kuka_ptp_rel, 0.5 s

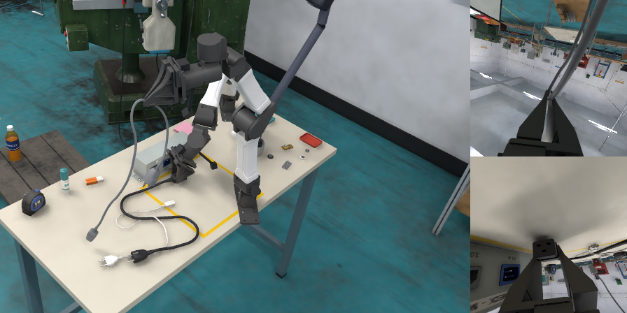R joints 70 46 70 33 119 37, 304 195 868, 61 26 -75, -41 91 -2, 32. L joints -33 10 28 60 77 1, 417 487 1367, 93 34 -14, -35 93 -5, 5. Camera 418 1540 2039, -18 -77 -61, -98 12 13

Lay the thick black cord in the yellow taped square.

R: PTP_REL {A1 1.81, A2 -18.45, A3 26.47, A4 -10.90, A5 -4.34, A6 -7.16}
R: GRIP(27.6)
L: PTP_REL {A1 1.59, A2 0.95, A3 3.24, A4 1.55, A5 -0.72, A6 -1.06}
L: GRIP(0.1)
